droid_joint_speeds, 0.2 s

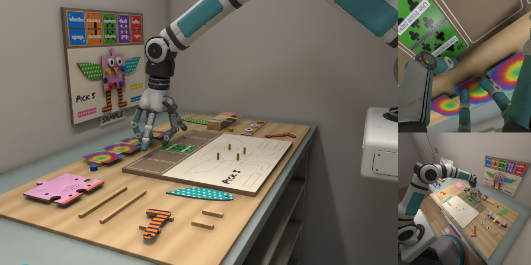R joints -3 43 83 -1 48 4, 711 39 39, 12 0 -99, 99 0 12, 49, tips 0 -31 146, 112 -36 129, 20 26 146, -19 27 146, -112 -36 130. Torso joints 642. Base. Camera 171 903 336, 40 -88 -27, -91 -42 0

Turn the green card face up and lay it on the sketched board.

[0.00, 0.01, -0.05, 0.00, 0.04, 0.00, 0.67, 0.000, -0.008, -0.002, 0.000, 0.000, 0.000, 0.000, 0.000, 0.000, 0.000, 0.000, 0.000, 0.000, 0.000, 0.000, 0.000, 0.000, 0.000, 0.00]
